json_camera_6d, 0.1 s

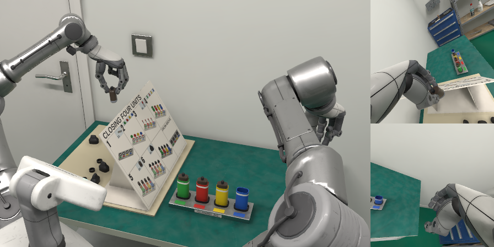R 306 49 1004, 0 87 50, 68 -37 64, 39, tips 14 23 134, 25 78 135, 6 78 135, -11 43 72. L -236 -113 1402, 0 86 50, -100 3 -6, 16, tips 16 -32 134, 25 -64 135, 7 -64 135, -11 -47 60. Base. Camera 959, 0 -86 -50
{"right": {"position": [0.306, 0.049, 1.004], "rotation": [-0.736, -0.339, 0.586, 0.677, -0.367, 0.637], "gripper": 0.039, "thumb": [0.014, 0.023, 0.134], "index": [0.025, 0.078, 0.135], "middle": [0.006, 0.078, 0.135], "ring": [-0.011, 0.043, 0.072]}, "left": {"position": [-0.236, -0.113, 1.402], "rotation": [0.067, 0.503, -0.862, -0.998, 0.032, -0.059], "gripper": 0.016, "thumb": [0.016, -0.032, 0.134], "index": [0.025, -0.064, 0.135], "middle": [0.007, -0.064, 0.135], "ring": [-0.011, -0.047, 0.060]}, "base": [0.000, 0.000, 0.000]}

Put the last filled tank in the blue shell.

{"right": {"position": [0.306, 0.049, 1.004], "rotation": [-0.736, -0.340, 0.586, 0.677, -0.367, 0.637], "gripper": 0.039, "thumb": [0.014, 0.023, 0.134], "index": [0.025, 0.078, 0.135], "middle": [0.006, 0.078, 0.135], "ring": [-0.011, 0.043, 0.072]}, "left": {"position": [-0.187, -0.102, 1.390], "rotation": [0.206, 0.495, -0.844, -0.979, 0.108, -0.175], "gripper": 0.002, "thumb": [0.015, -0.045, 0.130], "index": [0.024, -0.057, 0.133], "middle": [0.006, -0.058, 0.132], "ring": [-0.011, -0.046, 0.060]}, "base": [0.000, 0.000, 0.000]}
